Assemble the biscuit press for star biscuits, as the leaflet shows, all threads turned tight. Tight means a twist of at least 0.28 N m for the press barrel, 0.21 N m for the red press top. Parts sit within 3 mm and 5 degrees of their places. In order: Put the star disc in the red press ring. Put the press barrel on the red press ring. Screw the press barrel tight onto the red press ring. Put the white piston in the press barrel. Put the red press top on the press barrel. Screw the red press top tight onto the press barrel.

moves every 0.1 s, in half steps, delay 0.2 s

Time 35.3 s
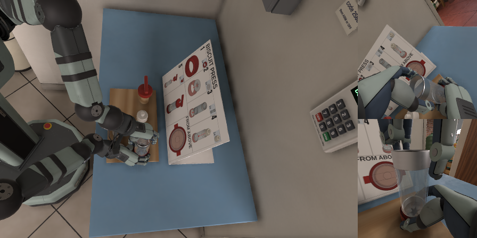C562 R508724323555567550567500426055t513502605i520568605m506570605r492536547e426658269 L507698323500600500401500484062t513498604i520424605m505424605r492466556e452602360

Rt503532497m498484497 L499498503500504500500t500495500i500505500m500505500
L498500501500508500500t500495500i500505500m500505500
L498500501500514500500t500489500m500505499r500500499
L497502502501544502500t501476496i499510499m500510497r500500497
L494502501501582502500t502464491i499517498m500516496
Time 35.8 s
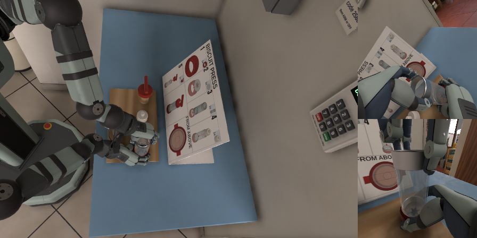C562 R508724323555567550567500426055t513502605i520568605m506570605r492536547e426658269 L508697323500600500401500487050t513492604i520430605m505430605r492466556e452601360

L494502501499600503500
L494502501498606501500t501467491i499518497m500518496r500500498
R498500501 L495500498498606501500t501471493i498516498m500516497r500500498
L495500498498606501500t500475495i498513499m500513498r500500498
L495500498498608501500t500481497i499510499m500510498r500500498
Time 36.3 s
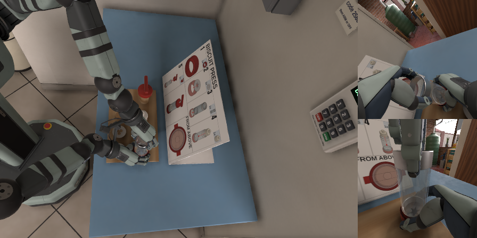C562 R508724323556567549567499426055t513502605i520568605m505570605r492536547e426658269 L508697323500600501417499556046t513489605i520431605m505430605r492466552e458596376

L495500498498608501500t500486498i499507499m500508499r500500498
L496500500498608501500t500489499i500506499m500507499r500500498
L496500500500606500500t500489499i499505499m500506499r500499498
L496500500500604500500t500486499i500506500m500507499
L495500498500602500500t501479497i499509499m500510498
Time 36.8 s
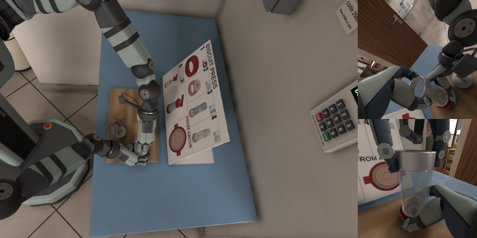C562 R508724323556567549567500426055t513501605i520568605m505570605r492536547e426658268 L507698323500600501493499600047t513491604i520431605m505430605r492466550e466607385

Rt501532497m500485497 L496500500500570500500t501474495i499511499m500512498r500499499
L494500501499528503500
L493498499499506503500t501475496i499510499m500511498
Lt501477496i499509499m500510498r500499499
Lt501480497i499508499m500509498
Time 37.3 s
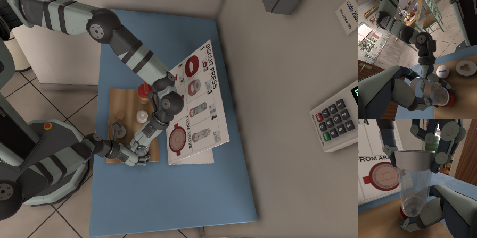C562 R508724323555567550567500426055t513501605i520568605m505570605r492536547e426658268 L507698324500600500568500573046t513491604i520432605m505431605r492465547e471626379

L495498498500496500500t500491499i500504499m500504499
L495498498500494500500t500499500i500499500m501500500r500501501
L495498498500492500500t500501500m500499500
Rt500532497 L496498500500488500500i500499500m500499500
L496498500498460501500i500499500m500498500
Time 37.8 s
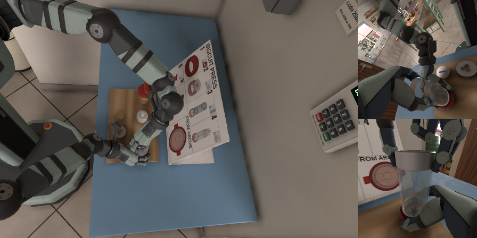C562 R508724323555567550567500426055t513501605i520568605m505570605r492536547e426658268 L507698323500600501567499574048t512492604i520432605m505431606r492464547e471626379

L497500499498422501500t501500500i500498500m500497500e485426531
L497498499500400500500t501503500i500494500m500494500r500500501
L496498500500392500500t502505500i500493500m500494500r500501504
L499498498500392500500r500502505
L500500500502394499500t501502500r500501505
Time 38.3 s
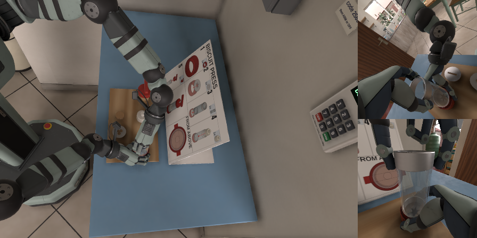C562 R508724323555567550567500426055t512501605i520568605m505570605r492536547e426658268 L507698323500600500531500595054t512495604i520430605m505428606r492465548e468611384

L500500500502396499500t500499500r500500504e474464478
L503500501501394497500r500500503
L503498501501396497500
L502498499502396499500
L503498501502394499500
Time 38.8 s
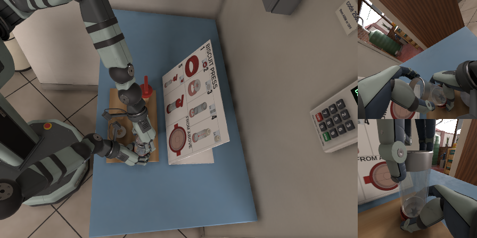C562 R508724323555567550567500426055t512501605i520568605m505570605r492536547e426658269 L507698323499600500428499570063t513499604i520424605m505423606r492466554e460598381

L503500501501396497500
L499500498501426497500
L497500499502468499500
hold
hold
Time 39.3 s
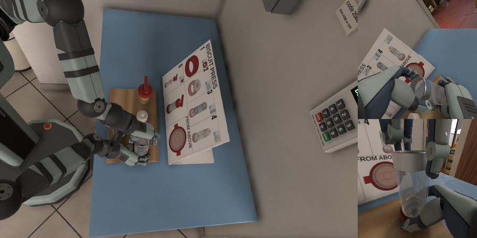C562 R508724323555567550567500426055t512501605i520568605m506570605r492536547e426658269 L508698323500600500401500487062t513498604i520424605m505423606r492466555e453601361

hold
L497498499
Lt500497500i500503500m500502500
Rt503532497 Lt500494500i500505500m500506500
L498498501498500501500i500505500m500509500
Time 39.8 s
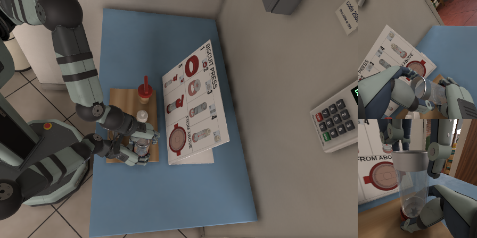C562 R508724323555567550567500426055t512501605i520568605m506570605r492536547e426658269 L508698323500600501401500484062t513498604i520424605m505423606r492466555e453602360

L498498501498502501500t499495500i500505500m500505500
L498498501499506498500t499495500i500505500m500505500
L498500501499510498500t500495500m500500499
L498500501500524500500t500490500i500504500m500506499
L498502501501560502500t501477496i499510499m500512497r500500498
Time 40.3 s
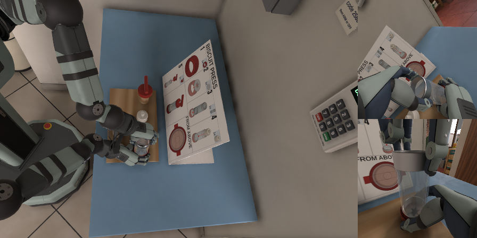C562 R508724323555567550567500426055t512501605i520568605m506570605r492536547e426658269 L508697323500600500401500486050t513492604i520430605m505429606r492466555e453602361

L496502500501592502500t502465491i499517497m500518495
L494500501498604501500r500500497
L494500501498606501500i499518497m500519495
L495500498498606501500t501471493i498515498m500516497r500500498
L495500498498606501500t500476495i498512498m500514497r500500498
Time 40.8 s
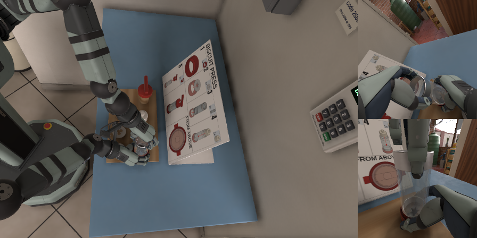C562 R508724323555567550567500426055t513501605i520568605m506570605r492536547e426658269 L507698323500600501411499546046t514490604i520432605m505430605r492466553e457597374

L495498498498606501500t500482497i499509499m501511498r500500498
L495498498498606501500t500487499i499507500m501508499r500500498
L495498498497608499500t500490499i500505500m501506499r500500498
L496498500497606499500t500490499i500504500r500500498
L496498500500604500500t500486499i500505500m500506499r500499498
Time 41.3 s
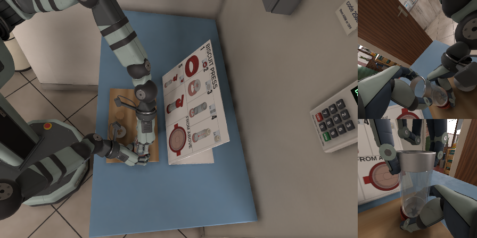C562 R508724323555567549567500426055t513501605i520568605m505570605r492536547e426658268 L507698323499600501491499600047t513491605i520432605m505431605r492466550e466605385

L496498500500592500500t501480497i499508499m500509498
L494498501500554500500t501475496i499510499m500511498
Lm500512498r500499499
hold
Lt501477497m500511498
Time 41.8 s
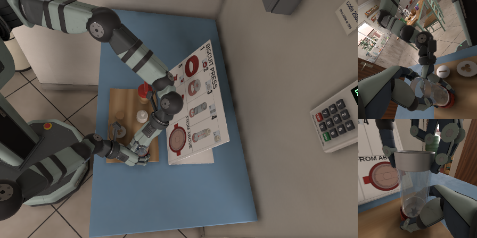C562 R508724323555567550567500426055t513501605i520568605m505570605r492536547e426658268 L507698324500600500568500574047t513492604i520433605m505431605r492465548e471626379

L495498498t500484498i499506499m500507498
L495498498498498501500t500495500i500502500m500502500
L495498498498494501500t500500499i500499500m500499500
L496498500500490500500t501500500
L496498500500480500500t501500500i500498500m500499500
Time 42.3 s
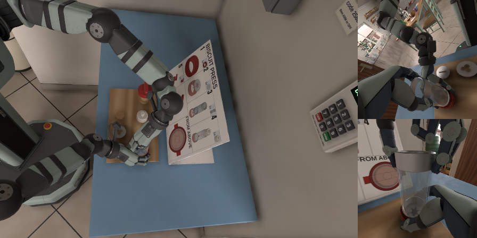C562 R508724323555567550567500426055t513501605i520568605m505570605r492536547e426658268 L507698323500600500567500574048t513493604i520433605m504431606r492465547e471626379

L496498497498444501500t501500500m500498500
L497498499500410500500t501501500i500496500m500496500e484420529
L497498502500396500500t501504501i500492500m500493500r500501503
L498498501500394500500r500501504
L500498500500394500500t500503500m501496499r500500506
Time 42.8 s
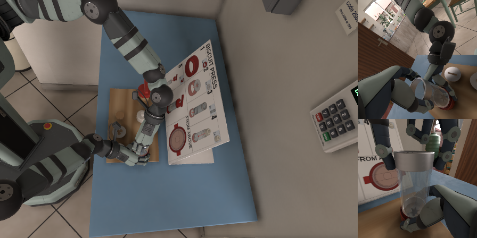C562 R508724323555567550567500426055t513501605i520568605m505570605r492536547e426658268 L507698323500600500532500595054t512496604i520430606m504429606r492465547e469613383

L502500499502394499500t500499500r500501505
L502500499502396499500r500501504
L502500499502396499500
L503500501501396497500r500500502
L503498501501396497500
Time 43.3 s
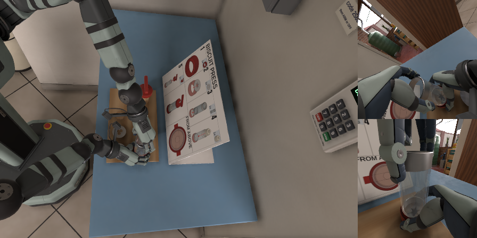C562 R508724323555567550567500426055t513501605i520568605m505570605r492536547e426658268 L507698323499600500430499571063t513499605i520423606m505423605r492466554e461598382

L503498501501394497500
L502498499499404498500
L497500499500442500500
L497500499500480500500
hold
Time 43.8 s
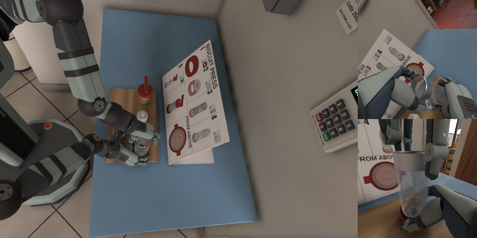C562 R508724323555567550567500426055t513501605i520568605m506570605r492536547e426658269 L508698323500600499401500488063t513498605i520423606m505423605r492466556e453600362

hold
L498498501502500499500t499499500i500501500m500502500
L499496498t499496500i500505500m500506500
L499498498500502500500t500492500i500508500m500505500
L498500501500504500500t500491500i500504500m500505500
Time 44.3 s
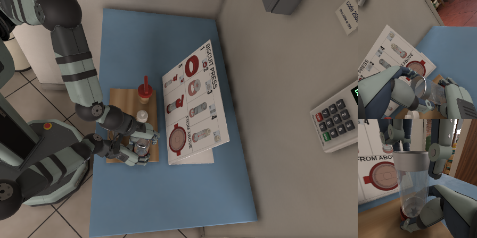C562 R508724323555567550567500426055t513501605i520568605m506570605r492536547e426658269 L507698323500600500401500484062t513498605i520424605m505424605r492466556e452602360

L499500503500508500500t500497500i500504500m500505500
L498500501500518500500t500502500i500504500m500502500
L497502502501552502500t500489499i499506499m500506499r500500499
L496502500501588502500t501473495i499511499m500511498r500500497
L494500501499604503500t502463490i499516497m500516496
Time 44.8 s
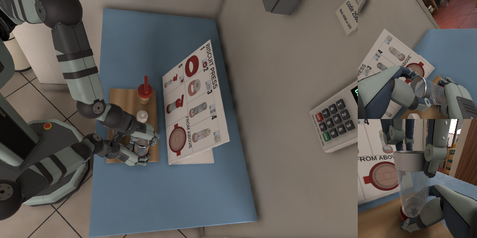C562 R508724323555567550567500426055t513501605i520568605m506570605r492536547e426658269 L508698323500600500400500492050t513493605i520430606m505429605r492466556e452601361

L494500501498606501500t502466491
L493498499498608501500i498518497m500518496r500500498
L493498499498606501500t501472493i498516498m500516497r500500498
L495498498498606501500t500477496i499513499m500513498r500500498
Rt501531497m500485497 L495498498498606501500t500483497i499509499m500510498r500500498
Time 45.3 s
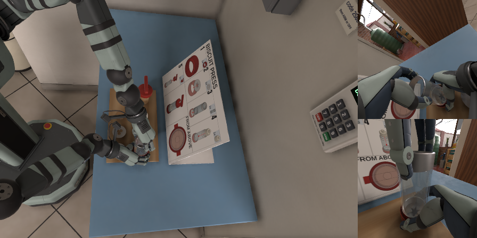C562 R508724323555567549567500426055t513501605i520568605m505570605r492536547e426658268 L507698323500600501433499574046t514489605i520432605m505430605r492466553e460598380

L496498500498608501500t500487498i499507499m500507499r500500498
L496498500498608501500t500490499i499505499m500506499r500500498
L496498500498606501500t500491500i500504500m500505500r500499498
L495498498500598500500t500486499i500505500m500506499
L494498501500562500500t500478497i500508499m500508498
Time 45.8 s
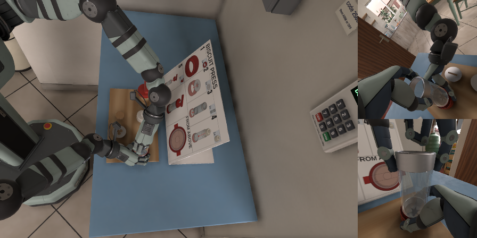C562 R508724323555567550567500426055t513501605i520568605m506570605r492536547e426658268 L507698323500600501527499596047t513492604i520432605m505431605r492466549e468612383

L494498501t501471494i499511498m500511497r499499499
Lm500512497
L495498498500500500500t501474495m500511497
Lt500477496i499509499m501510498r500499499
L495498498t500483498i499507500m501508499
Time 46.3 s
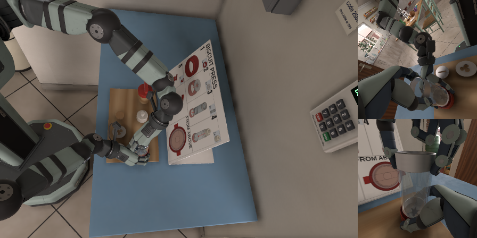C562 R508724323555567550567500426055t513501605i520568605m506570605r492536547e426658268 L507698324500600500568499573046t513491604i520433605m505431605r491464547e471626379

L495498498499498503500t500493500i500503500m500503500
L496498500499494503500t500500499i500500499m499500500r500501501
L496498500500490500500t500501500i500499500m499500500
L496498500500484500500m500499500
L495496498500454500500t501499500i500498500m500498499
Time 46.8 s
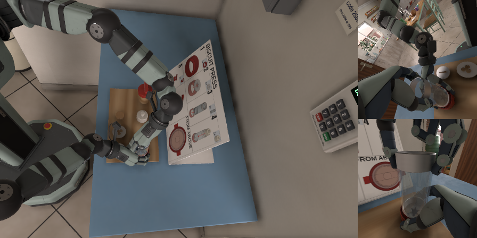C562 R508724323555567550567500426055t513501605i520568605m506570605r492536547e426658268 L506698323500600501566500575049t512494604i520433605m504431606r491464547e471626379

L497498499500416500500t501500500i500497500m500497500e482418529
L497498499499398498500t501503500i500493500m500494500r500500502
L498500501499394498500t501504500i500493500m501494500r500501504
L500500500500392500500r500502505
L500500500502394499500t500501500r500501505
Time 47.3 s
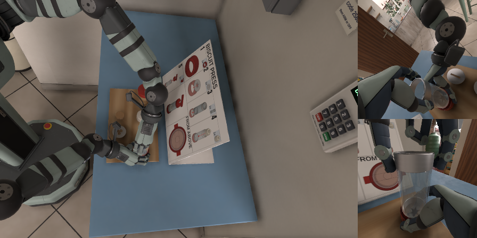C562 R508724323555567550567500426055t512501605i520568605m506570605r492536547e426658268 L506698323500600500507500600058t512497604i520427605m504426606r491465549e468610384

L500498500502394499500t500499500
L503498501501396497500r500500502
L503500501501396497500
L503500501501394497500r500500501
L503498501502394499500
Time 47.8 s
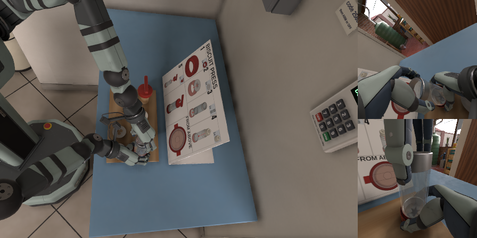C562 R508724323555567550567500426055t512501605i520568605m506570605r492536547e426658269 L507698323499600500426499567062t513499604i520424605m505423605r491466554e459597379

L502498499502400499500
L499500498501432497500
L497500499
hold
L497498504500500500500
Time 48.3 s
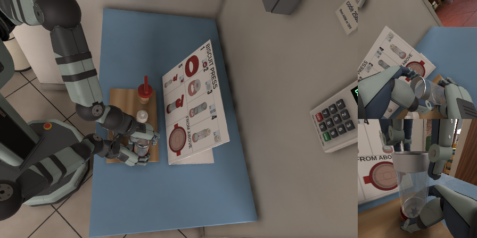C562 R508724323555567550567500426055t512501605i520568605m506570605r492536547e426658269 L507698323500600500401500485062t513498604i520424605m505423605r491466555e452602360

hold
Lt500497500i500502500m500501500
L500498500t500494500i500505500m500505500
L501498502t500494500
Rt503532497i498483498 Lt500494500i500505500m500505500
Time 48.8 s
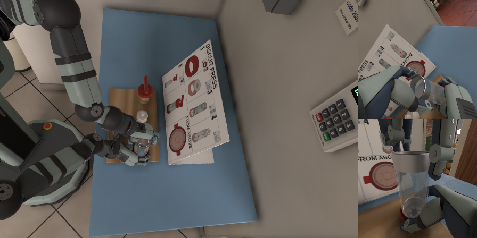C562 R508724323555567550567500426055t512501605i520568605m506570605r492536547e426658268 L507698323500600500401500484060t513497604i520425605m505424605r491466555e452602359

L499498503499504503500t500494500i500505500m500505500
L498500501499508503500t500499500m500505500
L498500501500516500500t500494500i499503500m500503500
L496500500500548500500t500480497i499509499m500508498r500500498
L493502499500584500500t501466492i499515498m500514496
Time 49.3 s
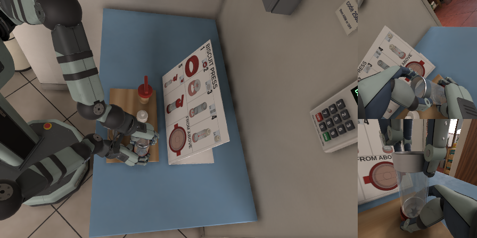C562 R508724323555567550567500426055t512501605i520568606m506570605r492536547e426658269 L508698323499600500401499489050t513493604i520431605m505430605r491466555e452601360

L494502501498602501500t502464490i499517497m500516495r500500497
L494500501499606503500t502466491i498518497m500517496
L493500499498606501500t501471493i498516498m500516497r500500498
L494500497498606501500t501475495i498513499m500513498r500500498
L495500498498608501500t500480497i499510499m500510498r500500498
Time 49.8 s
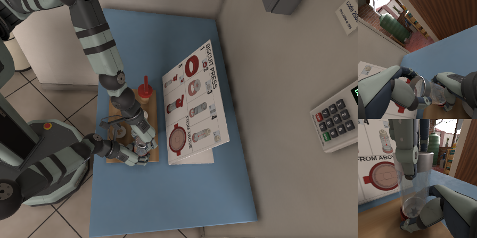C562 R508724323555567550567500426055t512501605i520568606m506570605r492536547e426658268 L507698323500600501424499566046t513489604i520431605m505430605r491466552e458597376

L495500498498608501500t500485498i499508499m500508499r500500498
L496500500498606501500t500488499i500506499m500506499r500499498
L494500501498606501500t501489499r500499498
L495498498498604501500t501487499
L495498498500602500500t501481497i499508499m501508498r500499498
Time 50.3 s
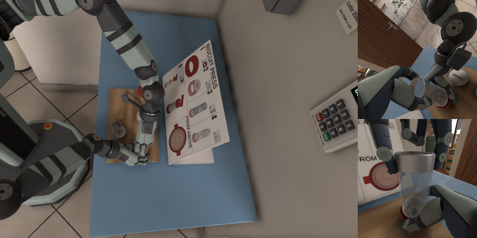C562 R508724323555567550567500426055t512501605i520568606m506570605r492536547e426658268 L507698323500600501515499599047t512491604i520432605m505430605r491466549e466607384

L496500500500568500500t501475496i499510499m501510498
Lt501474495m500511498r500499499
L492498498498504501500
L492498498t501476496m500510498
Lt501480497i499508499m501509498
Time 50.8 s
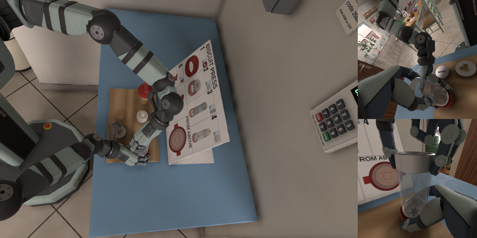C562 R508724323555567550567500426055t513501605i520568606m506570605r492536547e426658268 L507698324500600501568500573046t513491604i520433605m505431605r491464547e471627379

L494498497501496502500t500492500i500504500m500504500
L494498497501492502500t500501500i500499500m499500500
L494498497498490501500m500499500
L495498498498486501500
L496498497500458500500t501499500i500498500m500498500
